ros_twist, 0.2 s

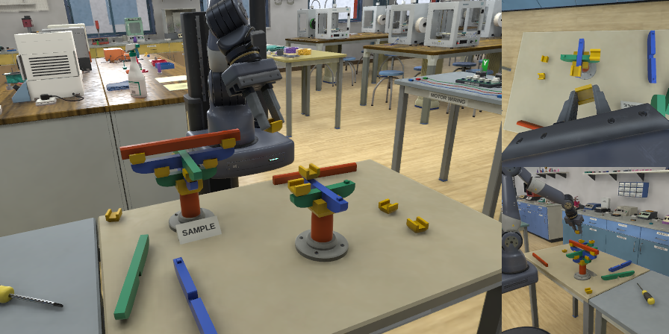R 474 -56 235, 49 18 -86, 35 -94 0, 30. Base. Camera 1136 -363 435, -86 34 -38, 38 92 -4

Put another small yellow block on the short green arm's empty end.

twist: {linear: {x: 0.164, y: 0.143, z: -0.074}, angular: {x: -0.01, y: -0.01, z: -0.65}}
gripper: {position: 0.000}
cmd_vel: {linear: {x: 0.000, y: 0.000}, angular: {z: 0.00}}
